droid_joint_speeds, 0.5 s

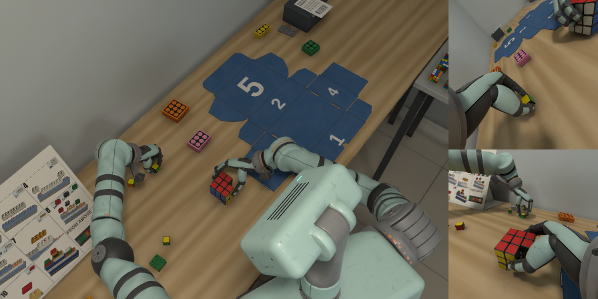R joints 33 34 -26 110 76 -66 50, 486 -45 38, -19 62 -76, 92 38 7, 50, tips 13 8 105, 21 70 105, 7 70 105. L joints 73 29 -44 48 109 -75 -22, 652 95 16, -9 -5 -99, -44 90 -1, 8, tips 13 -24 105, 13 -53 106, 5 -37 62. Torso joints 184. Base. Camera -49 247 1185, 47 -26 -84, -49 -87 -1

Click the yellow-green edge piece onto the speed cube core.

[-0.33, -0.20, -0.10, 0.55, -1.22, 0.06, -0.19, 0.57, -0.003, -0.028, 0.020, 0.002, 0.015, 0.005, 0.000, 0.016, 0.008, -0.06, 0.23, -0.11, 0.62, -0.30, 0.15, 0.47, 1.00, 0.001, -0.019, -0.007, 0.004, 0.018, -0.006, 0.000, 0.001, -0.005, -0.001, 0.000, 0.000, 0.000]
